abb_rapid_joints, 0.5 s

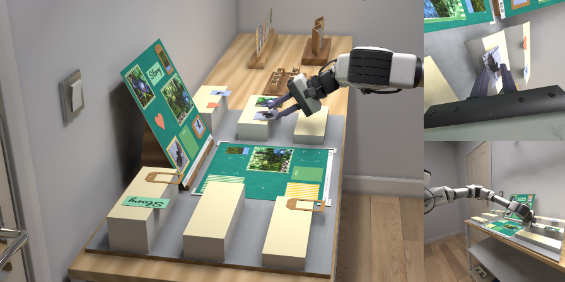R joints -11 101 108 110 145 77 -15, 779 -339 86, 83 -14 -54, 53 -10 84, 24. Torso joints 612. Base. Camera 870 1350 746, 5 -91 -41, -100 -4 -3
MoveAbsJ [-10.8,100.6,107.8,109.5,145.4,76.6,-15.3], vmax, fine, tool0;
g_MoveTo 24.2;
Set_torso [612.0];
Set_base [0.0,0.0,0.0];

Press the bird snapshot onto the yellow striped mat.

MoveAbsJ [-11.3,102.0,106.1,109.4,143.4,76.4,-13.7], vmax, fine, tool0;
